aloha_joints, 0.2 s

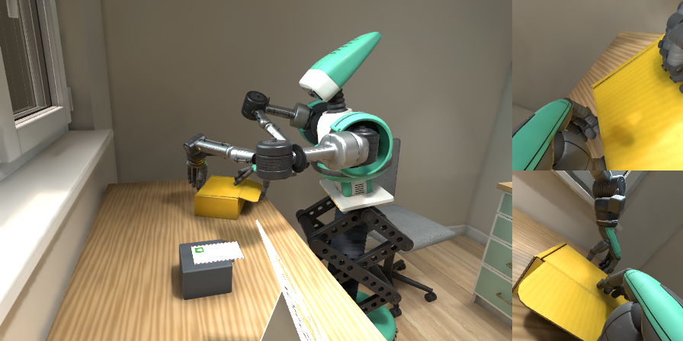R joints 118 2 -116 133 45 -114 143, 387 14 68, 46 -9 -89, 87 -18 46, 94, tips 15 -7 124, 21 102 126, 4 101 125, -12 101 122, -28 101 104. L joints 101 27 -92 79 113 -56 -50, 569 -18 59, 8 -1 -100, 3 100 -1, 31, tips 15 -23 125, 21 -70 126, 4 -70 125, -12 -71 121, -27 -72 109. Torso joints 163. Base. Camera 467 1101 495, -9 -95 -31, -100 8 5
[1.755, 0.477, -1.609, 1.387, 1.965, -0.976, -0.865, 0.33, 0.015, -0.023, 0.125, 0.021, -0.070, 0.126, 0.004, -0.070, 0.125, -0.012, -0.071, 0.121, -0.027, -0.072, 0.109, 2.059, 0.032, -2.028, 2.318, 0.781, -1.994, 2.496, 0.98, 0.015, -0.007, 0.124, 0.021, 0.102, 0.126, 0.004, 0.101, 0.125, -0.012, 0.101, 0.122, -0.028, 0.101, 0.104, 0.163, 0.000, 0.000, 0.000]

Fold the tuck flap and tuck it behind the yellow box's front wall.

[1.754, 0.475, -1.610, 1.384, 1.965, -0.976, -0.866, 0.33, 0.015, -0.023, 0.125, 0.021, -0.070, 0.125, 0.004, -0.070, 0.125, -0.012, -0.070, 0.121, -0.027, -0.073, 0.109, 2.090, -0.003, -2.053, 2.309, 0.802, -1.994, 2.531, 0.97, 0.016, -0.007, 0.124, 0.021, 0.101, 0.126, 0.004, 0.102, 0.125, -0.012, 0.102, 0.122, -0.028, 0.101, 0.104, 0.163, 0.000, 0.000, 0.000]
